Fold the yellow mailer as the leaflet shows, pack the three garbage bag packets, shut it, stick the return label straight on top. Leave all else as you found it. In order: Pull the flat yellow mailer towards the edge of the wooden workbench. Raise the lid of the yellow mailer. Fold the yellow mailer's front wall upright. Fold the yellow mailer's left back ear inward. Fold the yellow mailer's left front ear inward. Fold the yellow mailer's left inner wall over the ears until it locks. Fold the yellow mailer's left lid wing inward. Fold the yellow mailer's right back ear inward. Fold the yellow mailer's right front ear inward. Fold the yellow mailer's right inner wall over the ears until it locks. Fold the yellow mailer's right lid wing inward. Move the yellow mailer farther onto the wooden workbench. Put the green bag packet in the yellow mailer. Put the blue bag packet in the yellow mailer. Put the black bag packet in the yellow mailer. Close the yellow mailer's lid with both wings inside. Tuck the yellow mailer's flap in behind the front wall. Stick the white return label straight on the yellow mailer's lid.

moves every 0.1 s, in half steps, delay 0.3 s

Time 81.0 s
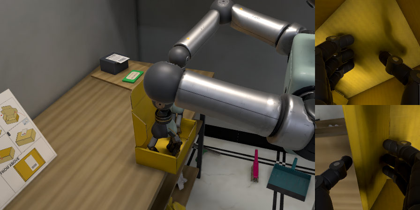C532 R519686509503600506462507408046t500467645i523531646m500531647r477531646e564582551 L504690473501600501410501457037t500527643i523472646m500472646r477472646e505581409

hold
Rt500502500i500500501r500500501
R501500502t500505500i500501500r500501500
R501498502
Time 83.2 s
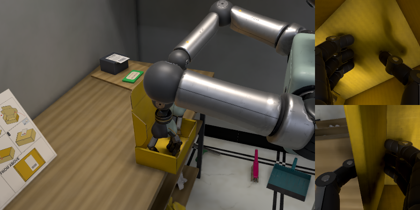C532 R520689510503600506462507408028t500487645i523533647m500533647r477533647e564584552 L504690473501600501410501457037t500527643i523472646m500472646r477472646e505581409

Rt500527483i500483496m500482495r500482495
Rt500524485
Rt500521487i500491498
Rt500522487i500491498m500490498r500490498
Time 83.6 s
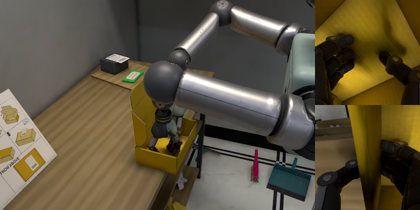C532 R520689511503600507462507408011t500495641i523524645m500523645r477524645e564584552 L504690473501600501410501457037t500527643i523472646m500472646r477472646e505581409

R496498491i500490498
R496506491t500523486m500489497r500489497
R496512491i500489497m500488496r500488496
R496516491
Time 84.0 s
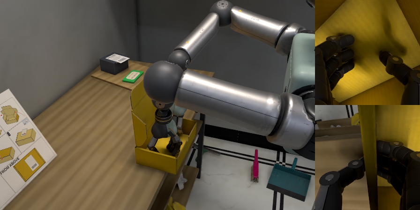C532 R520690511503600507462508408004t500498641i523520644m500520644r477520645e564584552 L504690473501600501410501457037t500527644i523472646m500472646r477472646e505581408

R496516491t500524484
hold
hold
Rt500513493i500494498m500494498r500494498
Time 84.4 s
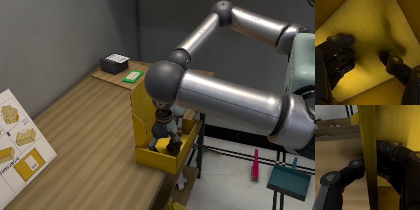C532 R520690511503600507462507408004t500498641i523519645m500519645r477519645e564585553 L504690473500600501410501457037t500527644i523473646m500473646r477473646e505581409

Rt500500501i500499500m500499500r500499500
Rt500499500i500501500m500501500r500501500
hold
Rt500501499i500502500m500502500r500502500
R500510494t500501499i500503501m500503501r500503501
